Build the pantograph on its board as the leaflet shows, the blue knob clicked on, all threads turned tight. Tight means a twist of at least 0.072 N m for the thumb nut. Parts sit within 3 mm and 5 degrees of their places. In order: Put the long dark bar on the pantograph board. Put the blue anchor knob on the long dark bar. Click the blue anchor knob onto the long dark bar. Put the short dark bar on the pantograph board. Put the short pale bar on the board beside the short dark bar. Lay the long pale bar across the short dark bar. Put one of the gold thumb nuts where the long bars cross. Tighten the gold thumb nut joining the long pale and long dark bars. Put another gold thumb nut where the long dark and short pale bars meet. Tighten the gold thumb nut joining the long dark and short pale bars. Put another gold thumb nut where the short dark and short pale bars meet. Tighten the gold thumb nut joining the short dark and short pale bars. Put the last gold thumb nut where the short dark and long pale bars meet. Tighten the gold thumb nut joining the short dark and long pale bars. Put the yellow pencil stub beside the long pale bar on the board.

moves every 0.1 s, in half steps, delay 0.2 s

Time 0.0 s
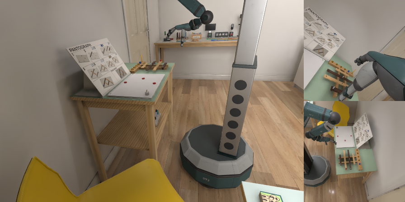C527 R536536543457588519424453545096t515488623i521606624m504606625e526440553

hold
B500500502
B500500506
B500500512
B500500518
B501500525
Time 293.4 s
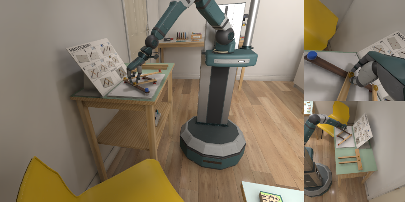C527 R470578470495600497407494463006t507533624i517565625m507544570e561471511

Rt491508499i509492500
Rt497508499i504493499
R499500502t504508499i498492499
R500500503t509508500i495492499
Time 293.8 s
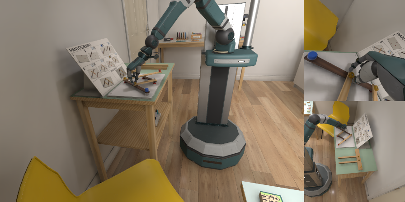C527 R470578470495600497407494463000t497540623i527558626m507544570e561471511

Rt509505501i495495499
R501500498t508504501i496496499
Rt508505500i497496498
Rt509506499
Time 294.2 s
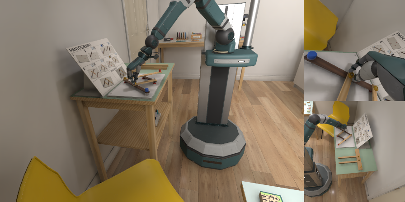C527 R470578470495600497407494463000t500540624i522557626m507545570e561471511

Rt510506499i497496498
Rt511505498i497495497
Ri496494497
R500500500t511506498
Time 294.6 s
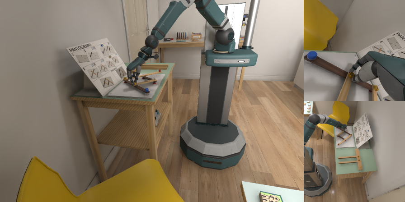C527 R470578470495600497407494463000t502540624i519560626m507544570e561471511

Ri498493498
Rt506499500i499501500
Rt504496500i499504500
Rt503495500i499505500
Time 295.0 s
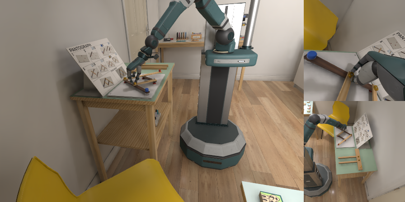C527 R470578470495600497407494463001t506537624i515562626m507544570e561471511

Rt501497500i502503499
Rt495500501i506500500
Rt491505500i510495500
Rt490508499i510492500
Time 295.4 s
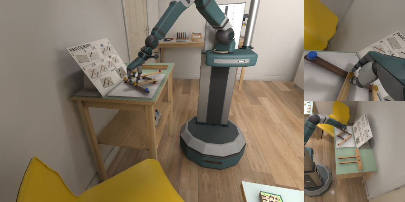C527 R470578470495600497407494463006t506533624i517565625m507544570e561471511

Rt494508499i506492500
Rt501508499i500493499
R499500502t508508500i496492499
Rt510509500i495492498
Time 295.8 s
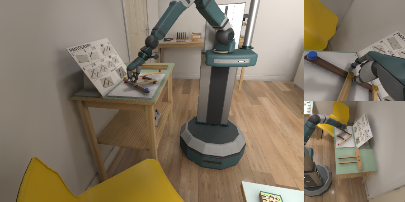C527 R470578470495600497407494463000t497541623i526557626m507545570e561471511

R500500500t509504501i496496499
hold
Rt509505500i497497498
Rt510506499i497496498
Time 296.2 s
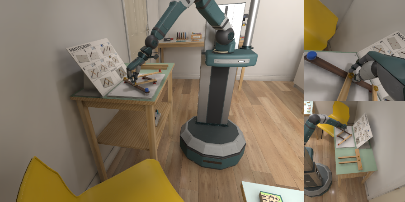C527 R469578470495600497407494463000t500541624i522557626m507545570e561471511

Rt510506498i496495497
Rt510505498
Rt510506498i497494498
Rt510507498
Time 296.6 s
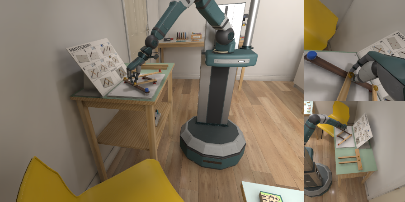C527 R469578470495600497407494463000t503540624i518560626m507544570e560471511

R501500498t510507498
Rt505497500i499502500
Rt503494500i499505499
Rt502495500i500505499
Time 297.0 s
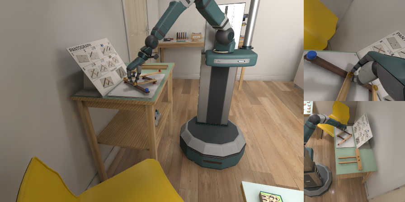C527 R469578470495600497407494463000t506538623i516562626m507544570e560471511

Rt498498500i504502499
Rt492503500i508497500
Rt490507500i510493500
Rt492508499i508492500
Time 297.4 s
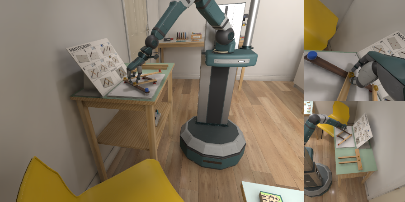C527 R470578470495600497407494463005t505534623i519565625m507544570e561471511

Rt499508499i503493500
R499500502t505508499i497492499
Rt509508500i495492498
R500500500t509504501i496495499
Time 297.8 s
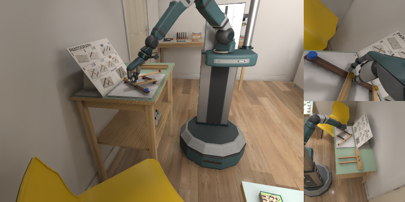C527 R470578470495600497407494463000t499542623i526556626m507544570e561471511

Ri497496499
Rt509504500
Ri497496498
Rt509505499i496496498
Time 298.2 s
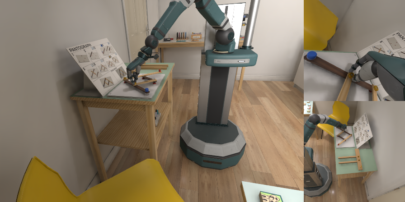C527 R469578470495600497407494463000t501542624i522558626m507544570e560471511

Rt510505498i496495497
Rt510505498i496494497
Rt511506498
R501500498i499493498
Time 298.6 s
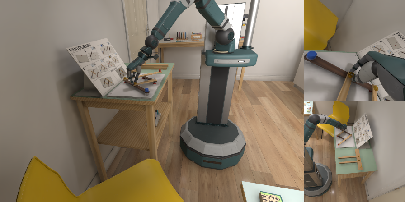C527 R469578470495600497407494463000t503540623i517560626m507544570e560471511

Rt506498500i499502500
Rt504495501i499504500
Rt504494501i500505500
Rt501496501i503503500
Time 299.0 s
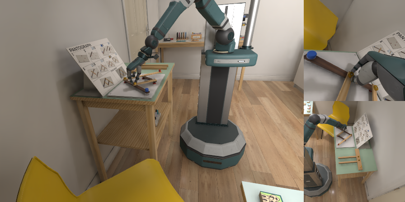C527 R470578470495600497407494463001t505537623i515563626m507544570e560471511

Rt495500500i507500500
Rt491505500i510495500
Rt490508499i509492500
Rt495508499i504492500
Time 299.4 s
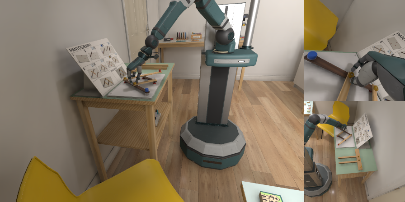C527 R470578470495600497407494463004t502535624i522564626m507544570e561471511

R499502502t503508499i499492499
Rt509509500i496492498
Rt510509500i495493498
Rt509505501i496496499
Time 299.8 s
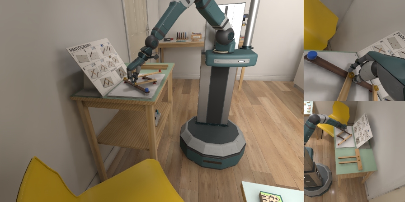C527 R470579470495600497407494463000t499542623i525556626m507545570e560471511

R501500498
Ri498497498
Rt509505499i497496498
Rt510505499
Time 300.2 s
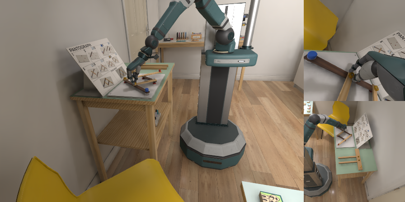C527 R470578470495600497407494463000t500541624i522557626m507545570e560471511

Rt511505498i496496498
Rt512506498
hold
Ri499494498
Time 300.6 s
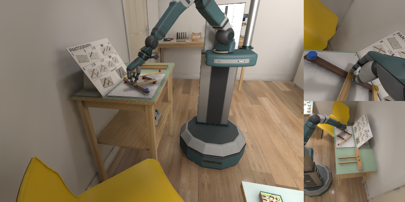C527 R469579470495600497407494463000t501539623i517560626m507544570e560471511

Rt508504499i499496498
Rt506497501i499502500
Rt505494501i500506500
hold
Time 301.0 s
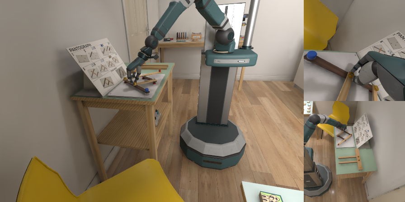C527 R469579470495600497407494463000t501538622i516561626m507544570e560471511

Ri501504500
hold
hold
Rt501500500
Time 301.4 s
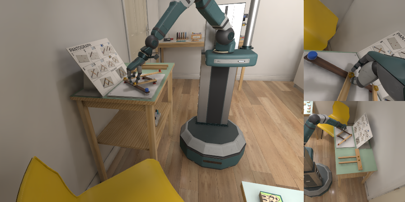C527 R470578470495600497407494463006t505534623i517566626m507544570e561471511

Rt505497501i498499500m500499503
Rt505496501i498498500m499499504
Rt506496501
Rt507504501i500493500
Rt506504501
Ri501493500
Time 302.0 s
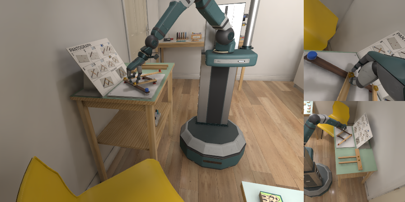C527 R470578470495600497407494463006t510532624i515564626m506543574e561471511

Rt504503499i501494498
Rt504509497i502489496m500500498
Rt504515495i502484494m500500497
Rt504516495i502484494
Rt504516495i502483494m500500497
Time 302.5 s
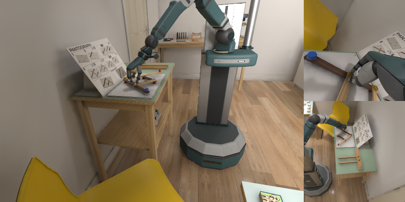C527 R470578470495600497407494463003t512534624i516560626m506544572e561471511

Rm500500497
Rm500500497
hold
Rm500500497
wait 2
Rm500500497
hold
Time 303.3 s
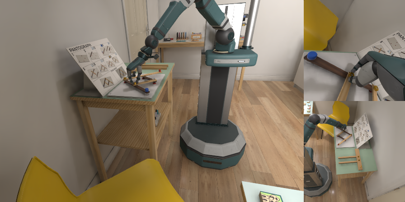C527 R470578470495600497407494463003t511534624i515560626m506544566e561471511

hold
Rm500501498
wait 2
Rt502508497i502492497m500499502
Rt500496500i501504500m500499503
Rt498496500i502504500m500499504
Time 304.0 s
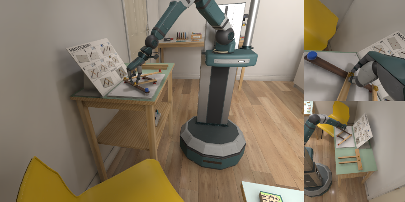C527 R470578470495600497407494463004t511534624i515560626m506545563e561471511

Rt494497500i505502500m500500503
Rt490502500i509497500m500500503
Rt488505500i510494500
Rt491507501i507493500m500500502
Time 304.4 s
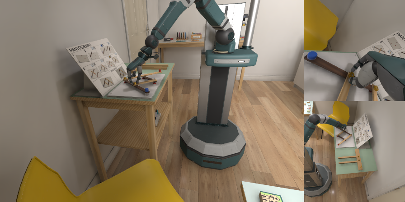C527 R470578470495600497407494463006t507532624i521563626m506544567e561471511

Rt500509500i501491499
Rt509512499i495487497
Rt514514498i493485495m500500501
Rt515507500i495491497
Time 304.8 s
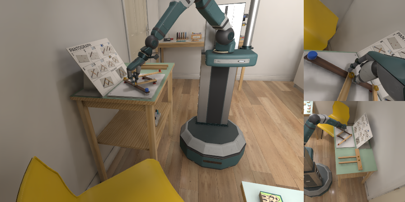C527 R470579470495600497407494463000t501541624i526554626m506544569e560471511

Rt516506499
Rt517507499i496492496
Rt518508498i496491495
Rt519510498i496491495m500500501
